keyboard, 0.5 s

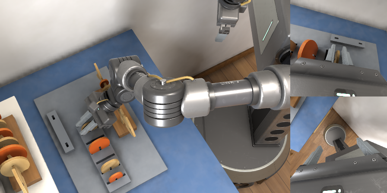R 218 889 676, -1 97 23, 9 -23 97, 110. L -193 1199 470, -67 64 -37, -49 0 87, 22. Base. Camera 1277, 1 90 44, 100 -1 0

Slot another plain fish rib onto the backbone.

L> x22
